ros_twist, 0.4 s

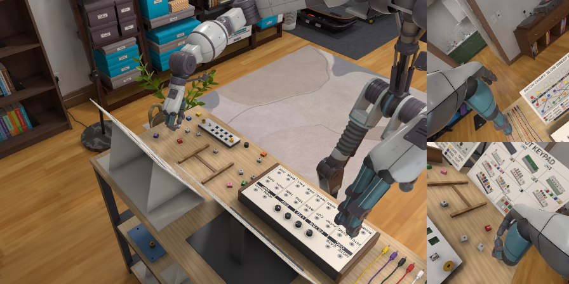R 744 -371 42, 0 0 -100, 84 54 0, 2, tips 24 42 133, 27 72 136, 9 56 79. L 771 487 483, 0 0 -100, -100 0 0, 119, tips 22 14 152, 30 -130 154, 6 -130 154. Base. Camera 1186 668 936, -38 -65 -66, -86 52 -1

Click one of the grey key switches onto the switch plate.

right_twist: {linear: {x: -0.139, y: 0.059, z: 0.055}, angular: {x: -0.01, y: 0.00, z: -0.46}}
right_gripper: {position: 0.000}
right_thumb: {thumb_x: 0.000, thumb_y: 0.000, thumb_z: 0.000}
right_index: {index_x: 0.000, index_y: 0.000, index_z: 0.000}
right_middle: {middle_x: 0.000, middle_y: 0.000, middle_z: 0.000}
left_twist: {linear: {x: 0.000, y: 0.000, z: 0.000}, angular: {x: 0.00, y: 0.00, z: 0.00}}
left_gripper: {position: 0.119}
left_thumb: {thumb_x: 0.000, thumb_y: 0.000, thumb_z: 0.000}
left_index: {index_x: 0.000, index_y: 0.000, index_z: 0.000}
left_middle: {middle_x: 0.000, middle_y: 0.000, middle_z: 0.000}
cmd_vel: {linear: {x: 0.000, y: 0.000}, angular: {z: 0.000}}
